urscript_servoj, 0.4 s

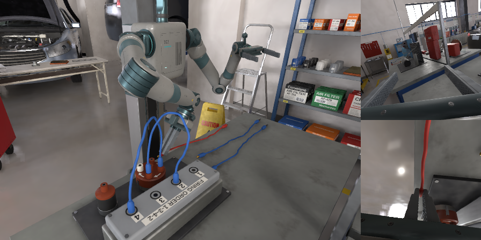R joints 86 41 -125 131 70 -102 18, 376 -364 42, -8 -62 -78, 98 -17 3, 10. L joints 13 31 19 144 -118 68 -4, 553 270 379, 85 -52 -7, -52 -85 -10, 128. Torso joints 732. Base. Camera 913 -937 573, -55 71 -44, 79 62 1
servoj([1.4956, 0.7207, -2.1890, 2.2931, 1.2187, -1.7879, 0.3060]) # right
rq_move(234) # right
servoj([0.2253, 0.5483, 0.3390, 2.5167, -2.0671, 1.1819, -0.0684]) # left
rq_move(0) # left
set_torso([0.732])
set_base([0.000, 0.000, 0.0000])

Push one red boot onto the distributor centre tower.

servoj([1.6754, 1.1338, -2.0722, 2.4021, 1.1840, -1.5516, 0.1402]) # right
rq_move(255) # right
servoj([0.2258, 0.5486, 0.3390, 2.5172, -2.0676, 1.1828, -0.0673]) # left
set_base([0.000, 0.000, 0.0002])
